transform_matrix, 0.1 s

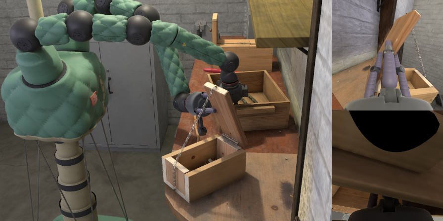R 715 43 26, 7 15 -99, -44 -88 -17, 27. L 685 -258 214, 58 -75 31, -75 -35 56, 30. Camera 792 -1398 762, -21 87 -44, 98 21 -5
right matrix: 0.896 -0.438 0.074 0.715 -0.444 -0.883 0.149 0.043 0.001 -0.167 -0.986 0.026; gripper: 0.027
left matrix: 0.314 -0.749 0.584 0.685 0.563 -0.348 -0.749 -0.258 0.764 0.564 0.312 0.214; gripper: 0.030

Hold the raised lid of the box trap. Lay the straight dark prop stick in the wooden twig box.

right matrix: 0.896 -0.438 0.074 0.715 -0.444 -0.883 0.149 0.043 0.000 -0.166 -0.986 0.026
left matrix: 0.315 -0.747 0.586 0.685 0.569 -0.345 -0.746 -0.258 0.760 0.568 0.316 0.214; gripper: 0.000
